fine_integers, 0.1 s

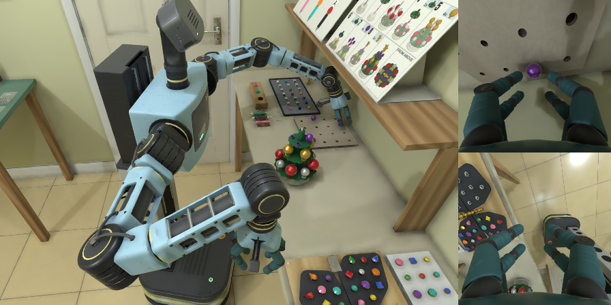R 337 -420 1005, 0 0 -100, -100 2 0, 32, tips 19 -24 131, 19 24 131, -19 23 131, -19 -24 131. L 653 424 831, 47 0 -88, -1 100 -1, 36, tips 19 26 131, 19 -26 131, -19 -26 131, -19 26 131. Base. Camera 340 -765 1601, -13 74 -65, 99 17 0
33710,-42046,100487,22013,-22347,8,3187,1855,-2399,13089,1857,2408,13094,-1857,2348,13083,-1857,-2359,13093,65265,42360,83084,-191,26505,-56,3580,1873,2604,13129,1857,-2597,13142,-1857,-2579,13136,-1857,2575,13104,0,0,0

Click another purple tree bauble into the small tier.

33681,-42070,100460,22013,-22347,-2,3147,1821,-2334,13096,1857,2397,13090,-1857,2336,13084,-1857,-2321,13094,65273,42345,82215,-183,26482,-43,3597,1873,2612,13125,1857,-2617,13137,-1857,-2600,13132,-1857,2594,13100,2,9,-2
